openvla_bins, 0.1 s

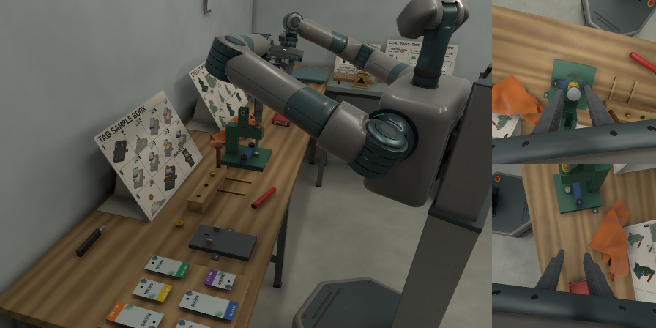R 139 -317 1570, -18 94 31, -82 -31 48, 40. L 45 -177 1400, -2 87 50, 6 50 -86, 42. Base. Camera 751, 3 -86 -51

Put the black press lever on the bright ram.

128 128 128 128 128 128 79 127 125 120 129 121 124 67 128 128 128
